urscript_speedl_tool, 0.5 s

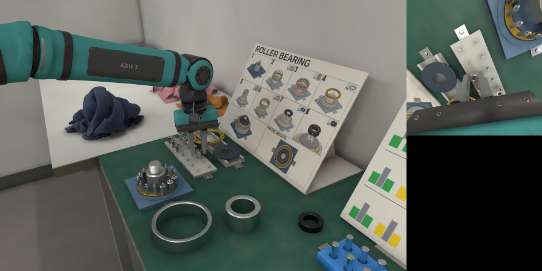R -43 452 804, 0 100 1, -97 0 -23, 21. Camera 486, -3 45 89, 100 6 0

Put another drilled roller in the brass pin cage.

speedl(in_tool([0.002, 0.001, -0.029, 0.00, 0.02, 0.00]), a=5)
rq_move(235)
